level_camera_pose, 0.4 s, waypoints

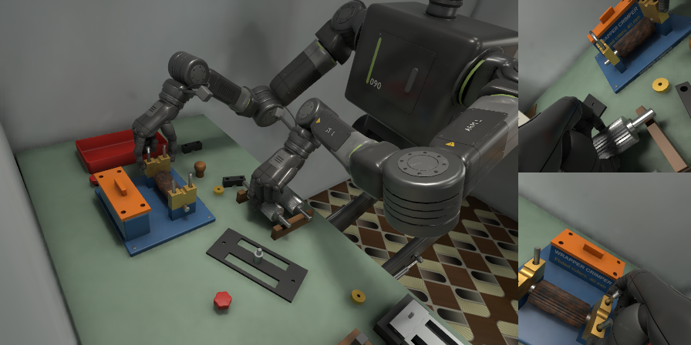R -176 464 620, 10 99 -12, -79 0 -61, 36, tips 15 11 125, 14 81 126, 6 44 74, -10 40 66, -21 39 59. L 85 498 555, 4 100 -5, 79 0 62, 20, tips 15 -22 124, 15 -70 125, 7 -45 63, -10 -43 56, -22 -42 51. Base. Camera 544, 9 60 80, 99 -14 0
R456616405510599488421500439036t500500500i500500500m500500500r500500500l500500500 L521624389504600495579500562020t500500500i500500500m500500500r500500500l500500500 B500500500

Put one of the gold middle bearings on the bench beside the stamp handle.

R456616405510599487421500439019t502525496i503474495m500500497r500500497l501500497 L521628389504600494579500561005t502473492i505528490l501501501
